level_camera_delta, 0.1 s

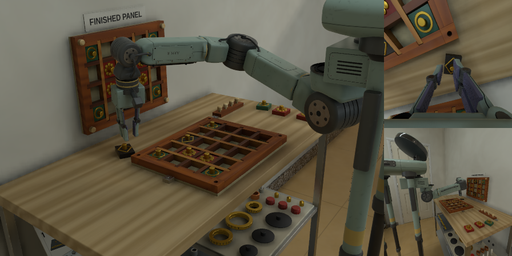R -199 469 1137, -6 99 12, -88 0 -48, 24. Base. Camera 548, -1 38 93, 100 3 0

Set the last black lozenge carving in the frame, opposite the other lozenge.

R482507510501511501500 B500500500
